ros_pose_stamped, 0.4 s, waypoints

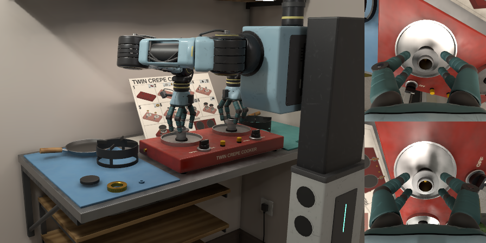R 434 -152 114, 0 1 -100, -100 -2 0, 57, tips 19 -37 131, 19 36 131, -19 36 131, -19 -37 131. L 443 99 116, 0 0 -100, 35 -94 0, 57, tips 19 37 131, 19 -36 131, -19 -36 131, -19 36 131. Base. Camera -664 938 464, 77 -59 -23, -60 -80 1
right_pose: {position: {x: 0.4343, y: -0.1525, z: 0.1139}, orientation: {x: -0.714, y: 0.701, z: 0.002, w: 0.002}}
right_gripper: {position: 0.0571}
right_thumb: {thumb_x: 0.0188, thumb_y: -0.0368, thumb_z: 0.1310}
right_index: {index_x: 0.0186, index_y: 0.0365, index_z: 0.1306}
right_middle: {middle_x: -0.0186, middle_y: 0.0365, middle_z: 0.1307}
right_ring: {ring_x: -0.0186, ring_y: -0.0367, ring_z: 0.1308}
left_pose: {position: {x: 0.4433, y: 0.0991, z: 0.1155}, orientation: {x: -0.984, y: -0.175, z: 0.000, w: 0.001}}
left_gripper: {position: 0.0566}
left_thumb: {thumb_x: 0.0190, thumb_y: 0.0366, thumb_z: 0.1310}
left_index: {index_x: 0.0186, index_y: -0.0361, index_z: 0.1308}
left_middle: {middle_x: -0.0186, middle_y: -0.0362, middle_z: 0.1311}
left_ring: {ring_x: -0.0186, ring_y: 0.0365, ring_z: 0.1311}
base: {forward: 0.0000, left: 0.0000, turn_left: 0.000}

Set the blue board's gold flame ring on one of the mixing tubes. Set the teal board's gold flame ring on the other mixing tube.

right_pose: {position: {x: 0.4284, y: -0.1672, z: 0.1493}, orientation: {x: -0.735, y: 0.678, z: 0.004, w: -0.001}}
right_gripper: {position: 0.0599}
right_thumb: {thumb_x: 0.0188, thumb_y: -0.0378, thumb_z: 0.1310}
right_index: {index_x: 0.0186, index_y: 0.0384, index_z: 0.1306}
right_middle: {middle_x: -0.0186, middle_y: 0.0385, middle_z: 0.1308}
right_ring: {ring_x: -0.0186, ring_y: -0.0377, ring_z: 0.1308}
left_pose: {position: {x: 0.4196, y: 0.1557, z: 0.1488}, orientation: {x: -0.983, y: -0.185, z: -0.001, w: 0.001}}
left_gripper: {position: 0.0595}
left_thumb: {thumb_x: 0.0190, thumb_y: 0.0377, thumb_z: 0.1310}
left_index: {index_x: 0.0186, index_y: -0.0381, index_z: 0.1308}
left_middle: {middle_x: -0.0186, middle_y: -0.0382, middle_z: 0.1312}
left_ring: {ring_x: -0.0186, ring_y: 0.0385, ring_z: 0.1311}
base: {forward: -0.0002, left: -0.0001, turn_left: -0.001}
